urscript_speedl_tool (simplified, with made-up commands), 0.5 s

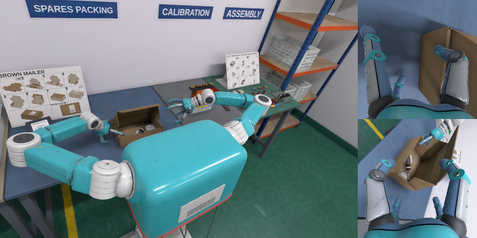R 56 680 898, -84 54 -7, -34 -42 84, 112, tips 0 -63 123, 62 0 123, 0 63 123, -62 0 124. L -288 830 839, 21 83 52, 9 -55 83, 87, tips 0 50 123, 92 0 112, 0 -50 123, -95 0 109. Base. Camera 1663, 9 63 78, 99 -14 0

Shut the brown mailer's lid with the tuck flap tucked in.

right: speedl(in_tool([0.113, 0.109, -0.060, -0.56, -0.32, 1.26]), a=5)
right: rq_move(73)
right: set_thumb([0.000, 0.018, 0.001])
right: set_index([-0.019, 0.000, 0.000])
right: set_middle([0.000, -0.022, 0.000])
right: set_ring([0.022, 0.000, 0.001])
left: speedl(in_tool([0.000, 0.000, 0.000, 0.00, 0.00, 0.00]), a=5)
left: rq_move(78)
left: set_thumb([0.000, 0.000, 0.000])
left: set_index([0.000, 0.000, 0.000])
left: set_middle([0.000, 0.000, 0.000])
left: set_ring([-0.004, 0.000, -0.001])
set_base([0.000, 0.000, 0.000])
